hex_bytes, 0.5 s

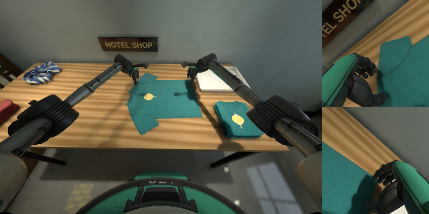R 198 467 581, -1 100 2, -3 -2 100, 50, tips 15 14 124, 21 79 126, 4 79 125, -13 80 122, -27 82 109. L -163 470 572, 0 100 2, 3 2 -100, 50, tips 15 -15 124, 21 -79 125, 4 -80 125, -12 -80 122, -28 -82 109. Base. Head 0 48. Camera 1324, 0 80 60, 100 0 0

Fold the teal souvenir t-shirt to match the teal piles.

7FC8058868008008007A88008008008008008008008008008008008008008008008007FE87A7FD81D7FF79A800800800800800800800800800800800800800800800800800800800800
